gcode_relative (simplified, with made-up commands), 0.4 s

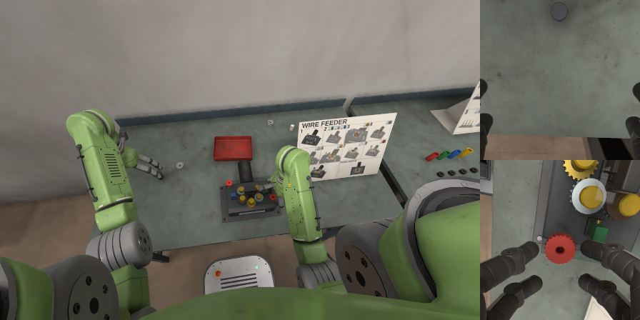R 351 -193 129, 0 0 -100, 98 20 0, 37, tips 18 -26 146, 18 26 146, -18 25 147, -18 -26 146. L 468 310 221, 0 0 -100, 0 -100 0, 126, tips 18 74 147, 18 -74 147, -18 -74 147, -18 74 147. Base. Head -8 58. Camera 101 -9 829, 52 -7 -85, -14 -99 0

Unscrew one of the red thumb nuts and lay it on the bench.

T1 G91 G1 X-5.4 Y0.7 Z-0.8 A0.0 B0.0 C-16.4 S36.5
